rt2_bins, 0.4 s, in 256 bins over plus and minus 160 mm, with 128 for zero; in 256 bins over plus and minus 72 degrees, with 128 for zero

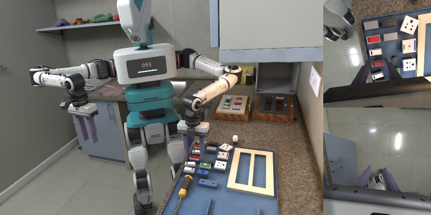R 420 -301 174, 0 0 -100, -61 -79 0, 46. L 487 144 39, 0 0 -100, 51 86 0, 53. Base. Camera 1340 -59 666, -92 8 -39, 14 98 -11

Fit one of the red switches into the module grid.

0 128 128 128 128 128 128 164 128 128 128 128 128 128 231 128 128 128
